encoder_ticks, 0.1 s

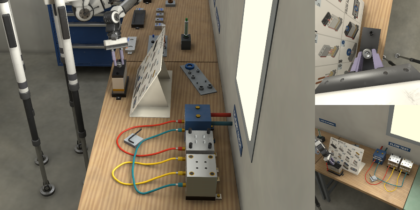R joints 0 106 83 140 95 66 -55, 331 -387 149, -1 -42 -91, -100 1 1, 27. Torso joints 657. Base. Camera -67 -2181 1230, 25 76 -59, 95 -32 -1
2049,3256,2993,3638,3123,2801,1424,27,657,0,0,2048

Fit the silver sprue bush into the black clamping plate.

2051,3252,3005,3640,3136,2797,1419,0,657,0,0,2048
